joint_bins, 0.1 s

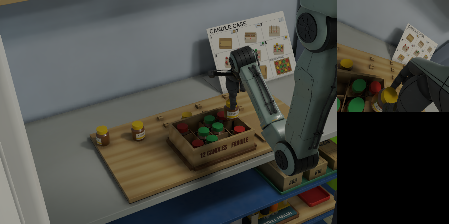R joints 19 1 125 -16 -91 21, 507 -192 1004, 0 -1 -100, 69 -72 1, 20, tips 20 29 148, 20 83 150, 8 55 76, -13 51 68. Torso joints 754. Base. Camera -394 895 1860, 64 -55 -54, -68 -74 -5

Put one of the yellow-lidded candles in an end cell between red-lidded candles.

129 127 127 129 129 129 11 128 128 128 128 128 128 128 128 128 128 128 128 128 128 128 128
